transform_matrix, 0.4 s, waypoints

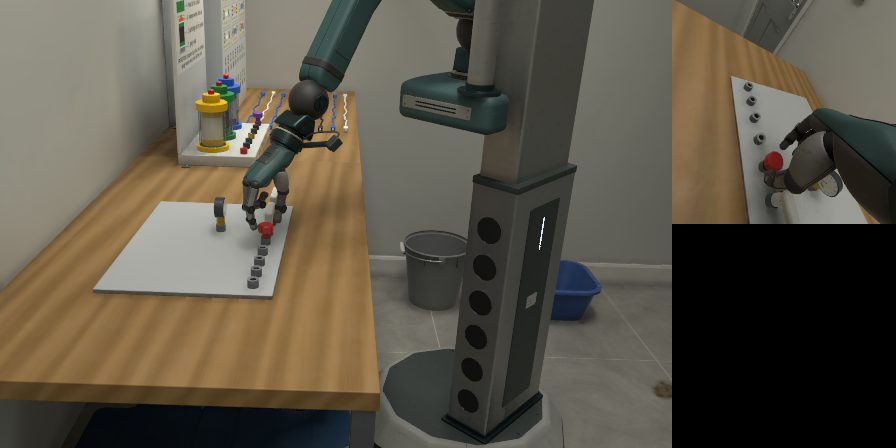R 81 627 57, 0 0 -100, 6 100 0, 24, tips 15 20 124, 15 74 126, 6 43 74. Base. Camera -827 1379 518, 65 -67 -37, -71 -70 3
matrix: -0.998 0.060 -0.002 0.081 0.060 0.998 -0.005 0.627 0.002 -0.005 -1.000 0.057; gripper: 0.024; thumb: 0.015 0.020 0.124; index: 0.015 0.074 0.126; middle: 0.006 0.043 0.074
base: 0.000 0.000 0.000

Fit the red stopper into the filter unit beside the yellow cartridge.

matrix: -0.998 0.062 0.001 0.081 0.062 0.998 -0.003 0.627 -0.001 -0.003 -1.000 0.046; gripper: 0.012; thumb: 0.015 0.027 0.124; index: 0.016 0.063 0.126
